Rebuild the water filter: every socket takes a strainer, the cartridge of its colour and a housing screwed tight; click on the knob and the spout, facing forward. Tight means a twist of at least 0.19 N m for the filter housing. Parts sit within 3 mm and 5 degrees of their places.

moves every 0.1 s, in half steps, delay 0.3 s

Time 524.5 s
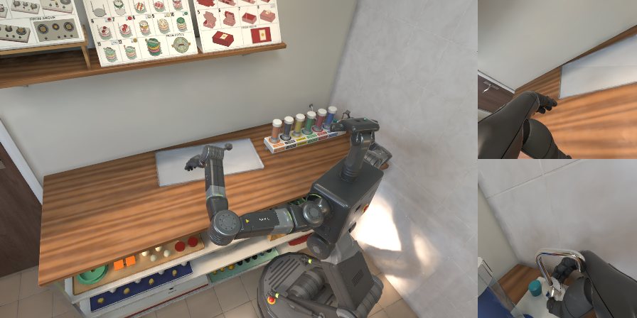C542 R692788670461563568582490556030t512523624i524568625m507567625r490543556l478542551e702755546 L467737483500600500569500428096t515512623i521394624m504394625r487393622l472396602e496704389

hold
Rt505526492i498486496
hold
hold
R498498498
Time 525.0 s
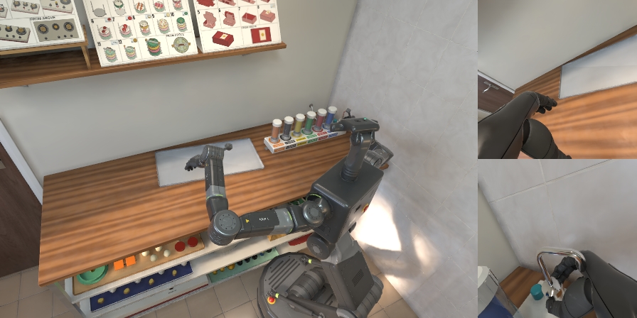C542 R692785670461563568582490556031t514523624i523569625m506567625r490543556l478542551e703754546 L467737483500600500569500428096t515512623i521394624m504394625r487393622l472396602e496704389

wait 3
R498502498497506503500
R498508498495512505500
R497510497495512505500
R497510497497510503500
R498514498m500490497
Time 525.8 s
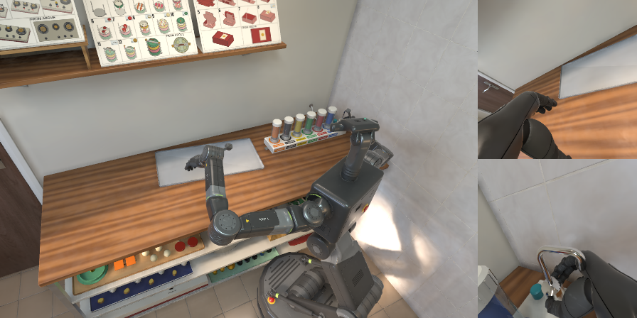C542 R692786670462563568583491555031t515523624i524569625m506567625r490543556l478542551e703755546 L467737483500600500569500428096t515512623i521394624m504394625r487393622l472396602e496704389

R498518500500502502500
R498518500
R498516498
R498516498
hold
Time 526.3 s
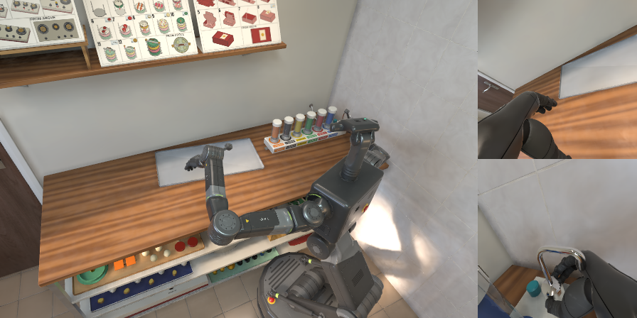C542 R692789670465563569587495549031t515523624i524569625m506567625r490543556l478542551e700758547 L467737483500600500569500428096t515512623i521394624m504394625r487393622l472396602e496704389

hold
hold
R498496500500502500500t504530491i498483495m500488496
R498496500500504500500t505537486i497480493m500484494
Rt505538485i497479493
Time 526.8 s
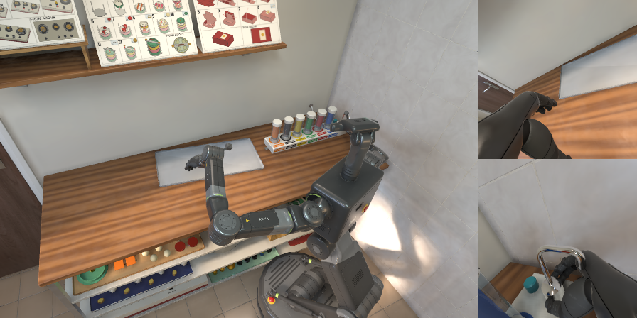C542 R692793670464563569587495549031t515523624i524569625m506567625r490543556l478542551e699759547 L467737483500600500569500428096t515512623i521394624m504394625r487393622l472396602e496704389

hold
hold
R498496500500504500500e498500502
R498498500500508500500e493502503
R496504499e491506502
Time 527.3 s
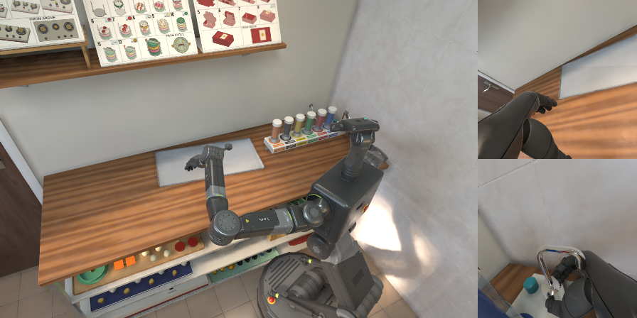C542 R692793670466564569588495548030t515523624i524569625m507567625r490543556l478542551e698759547 L467737483500600500569500428096t515512623i521394624m504394625r487393622l472396602e496704389

R496512499e492508500
R498516500e492508500
R498522500500502500500e492510500
R498528500
R498532500
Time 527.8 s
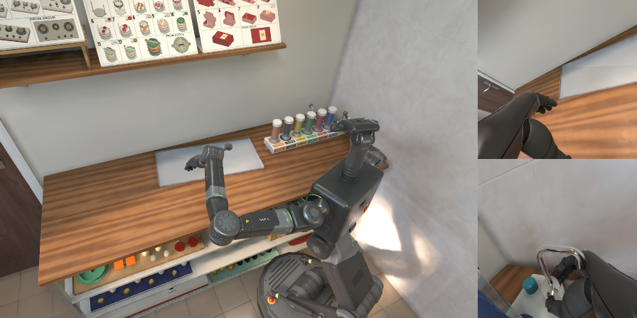C542 R692793670468563571589495545030t515523624i524569625m507567625r490543556l478542551e697760547 L467737483500600500569500428096t515512623i521394624m504394625r487393622l472396602e496704389

R500532502
hold
Ri497480494m498482492
hold
hold
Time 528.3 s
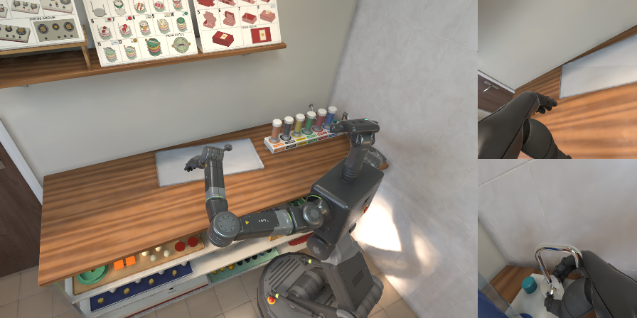C542 R692794669468562572590494544030t517523624i524569625m508567625r490543556l478542551e697761547 L467737482500600500569500428096t515512623i521394624m504394625r487393622l472396602e496704389

R497516503
R497504503
R497494503
R498486502498500500500
R498486502
hold
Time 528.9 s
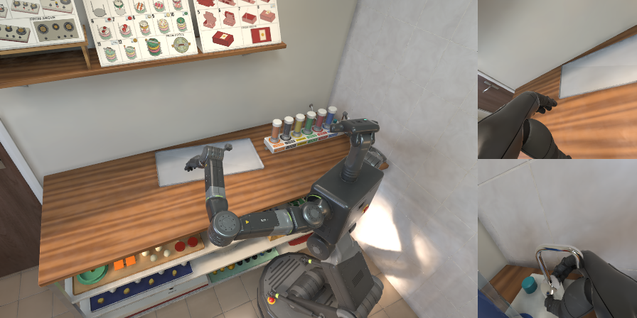C542 R692794669469563571590495544030t516524624i524569625m508567625r490543556l478542551e697761547 L467737483500600500569500428096t515512623i521394624m504394625r487393622l472396602e496704389

hold
Rt504530490i499485496m498487495
Rt501510498i500495499m499495499
Rt500499500i500501500m501500500
Rt500499500i500501500m501501500
Rt501499500i500502500m501502500
Rt501499500i500502500m500502500
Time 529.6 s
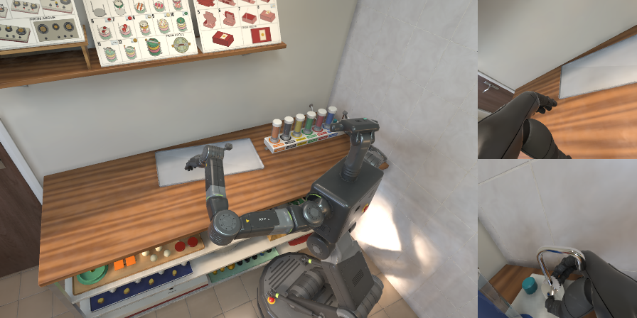C542 R692793670469564570590495544032t515522624i523569626m506568625r490543556l478542551e698760547 L467737483500600500569500428096t515512623i521394624m504394625r487393622l472396602e496704389

Rt501496500i500505500m500505500r500499501l500499501
R498496500t501490500i500510500m500512500r500499502l500500503
Rt500491500i500509500m499511500r500498506l500499504
Rt500495500r500499504l501497504
Rr500497504l501498505
